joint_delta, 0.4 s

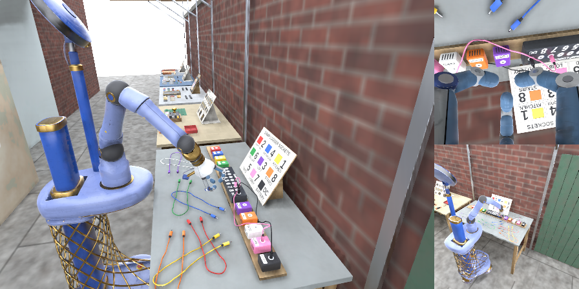R joints 60 25 29 112 25 27 -112, 523 -223 1019, 50 11 -86, 46 80 37, 25, tips 0 -20 132, 18 10 132, -18 11 132. Torso joints 577. Base. Camera 344 -1199 1618, 17 91 -38, 98 -19 -2

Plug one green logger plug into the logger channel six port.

R453450503591562566665499t500500500i500500500m500500500 B500500500
